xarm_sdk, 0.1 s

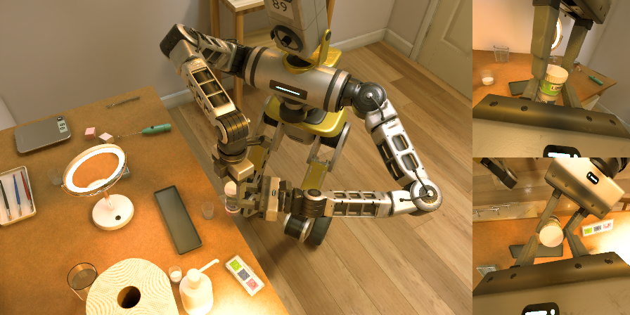R 452 2 900, 0 0 -100, 43 90 0, 56. L 452 1 870, 34 -94 0, -94 -34 0, 40. Base. Camera 992 304 1706, -59 -32 -75, -48 88 0
right.set_servo_cartesian([451.7, 1.7, 900.4, 179.7, 0.0, 154.4])
right.set_gripper_position(430)
left.set_servo_cartesian([452.0, 1.0, 870.1, -28.3, -89.8, 138.4])
left.set_gripper_position(306)
base.move(0.0, 0.0, 0.0)

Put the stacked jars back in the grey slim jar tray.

right.set_servo_cartesian([451.5, 1.5, 900.1, 179.8, 0.0, 181.4])
left.set_servo_cartesian([452.0, 1.0, 871.6, -21.9, -89.8, 132.0])
left.set_gripper_position(230)
